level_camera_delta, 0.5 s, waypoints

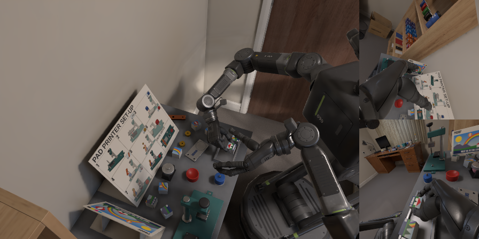R 193 1050 700, 70 64 -31, -40 0 -91, 17, tips 15 24 124, 15 67 125, 7 45 62, -10 42 56, -22 42 51. L 114 705 463, -83 23 51, 43 -32 84, 96, tips 15 12 123, 21 -106 124, 4 -106 125, -13 -107 122, -28 -104 102. Base. Camera 1903, -2 77 63, 100 3 0

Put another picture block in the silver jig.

R504514499500500500485t504538485i506463483m500500500r500500500l500500500 L500500500500500500500 B500500500
